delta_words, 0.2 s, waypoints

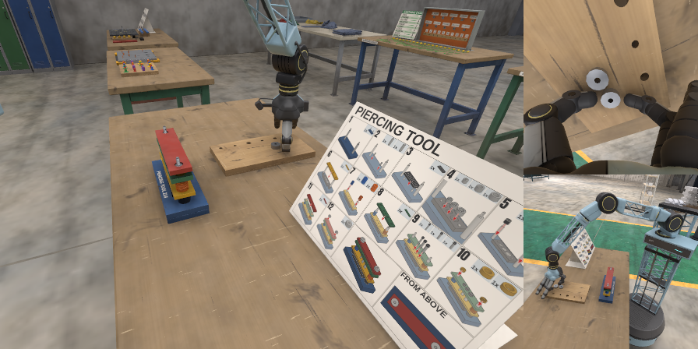R 87 446 892, 1 100 3, 6 -3 100, 41, tips 0 -33 157, 30 125 157, 0 31 160, -30 125 157. Base. Camera 471, 1 54 84, 100 -1 0

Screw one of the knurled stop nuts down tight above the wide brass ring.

R down 1 tipaway 0t500500500i500501500m500500500r500500500 B500500500
